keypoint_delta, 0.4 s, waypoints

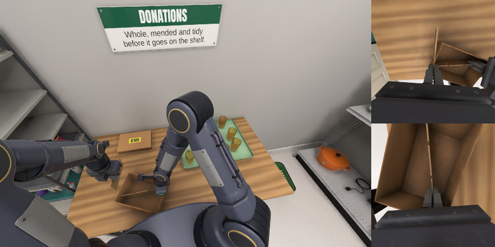R -143 740 222, -25 97 -5, -19 0 98, 2. L -321 617 235, 0 100 0, 100 0 5, 2. Base. Head -15 47. Camera 800, 0 74 68, 100 0 0

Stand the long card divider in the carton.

R512498503494500518503500510 L500500500496500500505500500 B500500500
